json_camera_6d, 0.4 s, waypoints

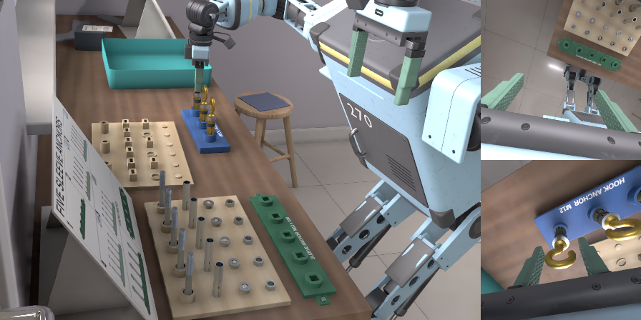R -123 -224 1604, -9 88 47, 8 47 -88, 53. L 210 -120 838, -9 88 47, -41 -46 79, 110. Base. Camera 689, 9 -88 -47
{"right": {"position": [-0.123, -0.224, 1.604], "rotation": [0.993, 0.043, 0.109, 0.075, 0.473, -0.878], "gripper": 0.053}, "left": {"position": [0.210, -0.120, 0.838], "rotation": [-0.908, 0.121, -0.401, -0.409, -0.463, 0.786], "gripper": 0.110}, "base": [0.000, 0.000, 0.000]}

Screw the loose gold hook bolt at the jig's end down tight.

{"right": {"position": [-0.123, -0.224, 1.605], "rotation": [0.537, -0.360, 0.763, 0.839, 0.322, -0.439], "gripper": 0.053}, "left": {"position": [0.210, -0.119, 0.838], "rotation": [-0.908, 0.121, -0.401, -0.409, -0.463, 0.786], "gripper": 0.110}, "base": [0.000, 0.000, 0.000]}
